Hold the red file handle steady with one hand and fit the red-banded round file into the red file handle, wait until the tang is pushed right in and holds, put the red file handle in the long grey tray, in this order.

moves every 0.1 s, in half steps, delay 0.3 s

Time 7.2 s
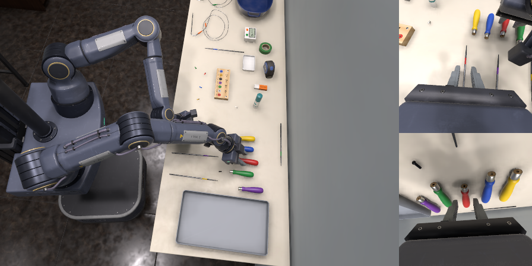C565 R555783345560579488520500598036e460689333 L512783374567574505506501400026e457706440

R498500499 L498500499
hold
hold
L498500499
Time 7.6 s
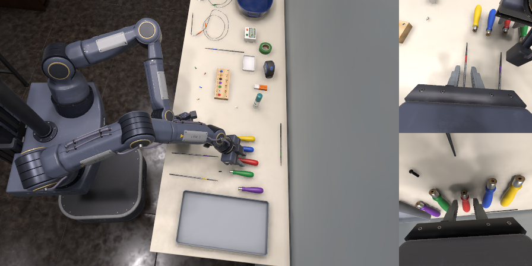C565 R555786345560579488520500598036e460691334 L511786374567574505506501400026e457708439

R498502499499500498500 L498502499
R499506498 L498506499498500499500
R498508499 L498510499
R498508499 L498510499
R498510499 L498510499
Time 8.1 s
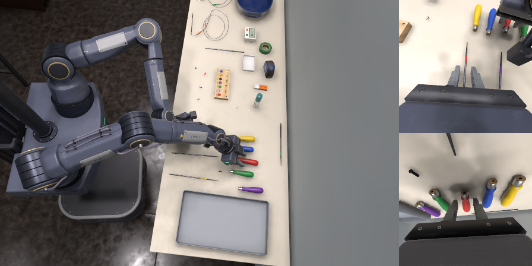C565 R555786345560579487520500598036e460691335 L511786374567574505506501400026e457708439

R498494499 L498498499
hold
hold
R498498499
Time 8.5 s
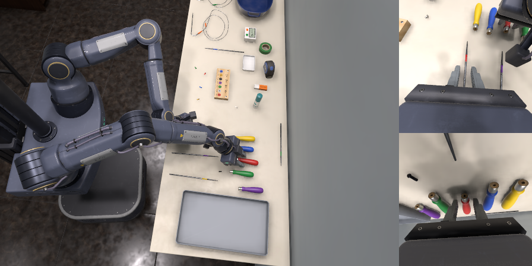C565 R555788345561578487520500598036e460693335 L511788374568574504506500400026e457709439

hold
hold
R498500499 L498500499
R498500499500500500464 L498500499500500500474
hold
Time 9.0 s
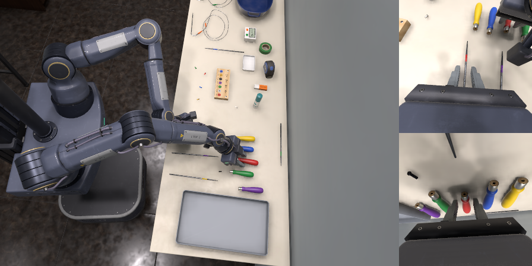C565 R555787345561578487520500598036e460692335 L511788374567574504506500400026e457709439

hold
hold
hold
hold
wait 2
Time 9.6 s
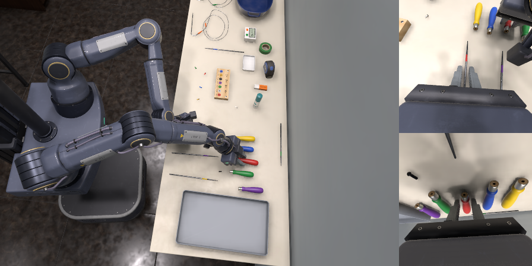C565 R555787345561579487520501598020e460692335 L511788374567574504506500400008e457709439

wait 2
R498488499502500501500 L499488498498500501500
R496474501504500501500 L499472498496500501500
R494454500508500500500 L498448499491498502500
R491442503510502503500 L494434498486496504500
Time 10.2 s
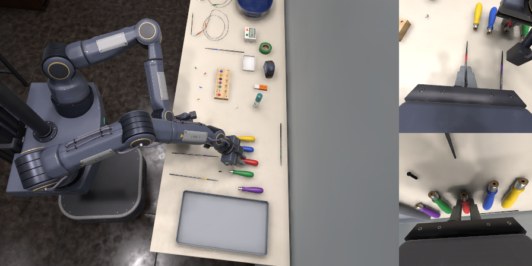C565 R555787345561579487520500598017e460692335 L511788374567574504506500400004e457709439

R481446507515502506500 L490434497479494506500
R468458509521504508500 L488442497472492508500
R454472514526504510500 L487452496468490509500
R447478518528504510500 L484454497466490511500
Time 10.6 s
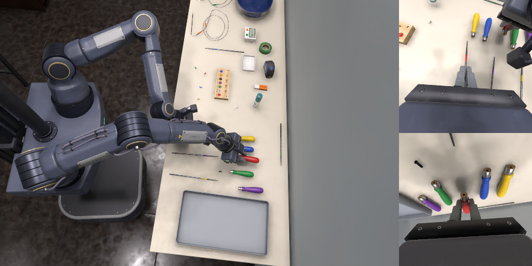C565 R554778346559580491521495598017e459686331 L511777373565576499508492401004e455703443

R444484519530504513500 L484456497465490513500e477504543
R446484521531504514500 L484456497466490515500
R451486519529504515500 L482458497466490515500
R455488518528504517500 L482458497468490516500
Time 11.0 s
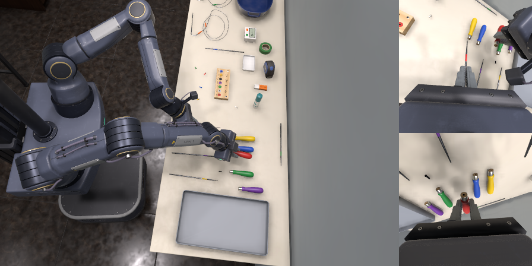C565 R544772349553584505525478594017e456676322 L508766373560579485517470406004e450699452

R456488520528506517500 L482456497467488519500
R459488519528506517500 L482456497467488519500
R462490522528504517500 L482456497469490520500
R465490521528504519500 L482456497471490521500e484518525
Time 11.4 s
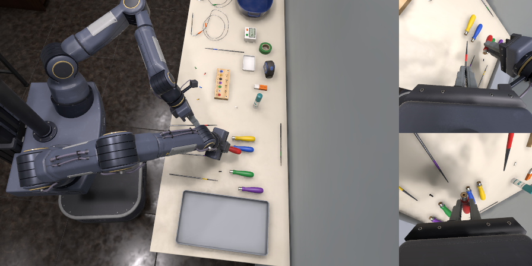C565 R534769353544587522531462587017e454671310 L505758372552580470529451418004e444699460

R469490520525504520500 L483456495470490522500
R475492522525504520500 L482456497470490522500
R477494522525504520500 L482454497472490523500
R479494521525506520500 L482456497474490526500
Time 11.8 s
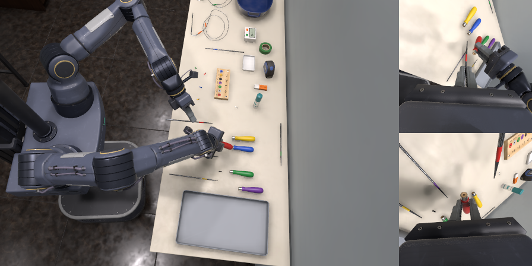C565 R527767358534586538540450577017e453672299 L501748372543579456543439434004e440700466

R481494521525504522500 L480456496473490527500
R485494523522504523500 L482458497476492526500
R489494524522504523500 L490470499478492525500
R491496524522502523500 L501488498481494521500
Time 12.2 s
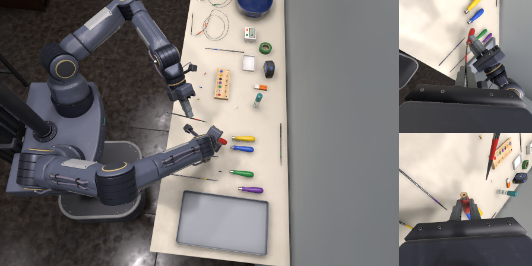C565 R522766362523582553551444565017e455677291 L498739371533575443559437451004e437703470

R494498521520502523500 L513510498485496514500
R496498520518502522500 L523528499491496510500
R495498515514502517500e512538495 L521530500494498507500e513538491
R497498510509502511500 L513522498497500503500
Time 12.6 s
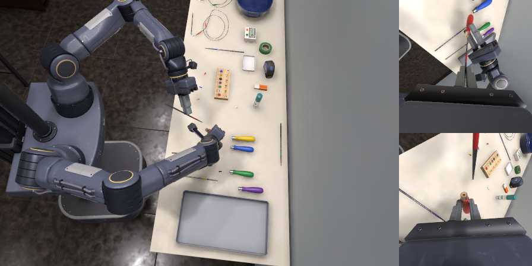C565 R521765368510575565562444555017e457685288 L497734371523570433572441464004e436706472

R496496505 L506510500
R498498501502500501500
hold
R498498499
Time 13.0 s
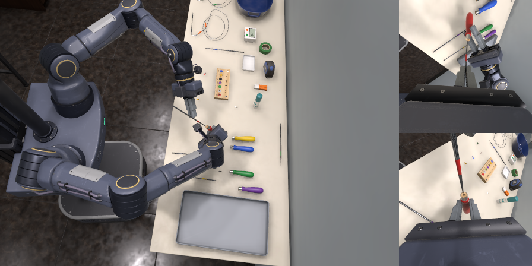C565 R520765370503570571569447549017e460692287 L501740371521569430575443467004e438713471

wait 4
L499498498
L501500498
L504504499
L504506499
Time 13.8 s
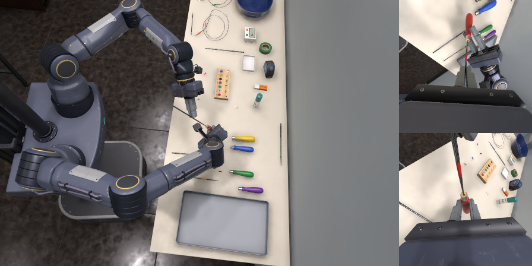C565 R520765371503570572569447549017e460692287 L501740371521569431575443467004e439713470

L504508499
L504508499
L504508499
L504508499
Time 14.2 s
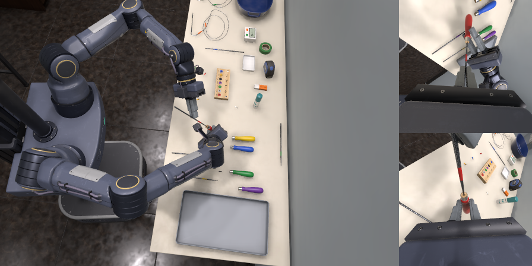C565 R520765371503570572569447549017e460692287 L502741371521569431575443467004e439714470

L506510502
L508510502
L508512502
L506512500
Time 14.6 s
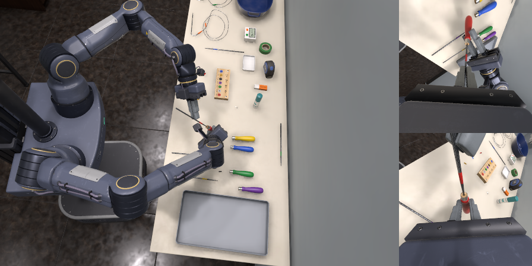C565 R520766370503570571569447549017e460692287 L503743370521568430575443467004e440715469

L508514500
L508510500
L504506501
hold
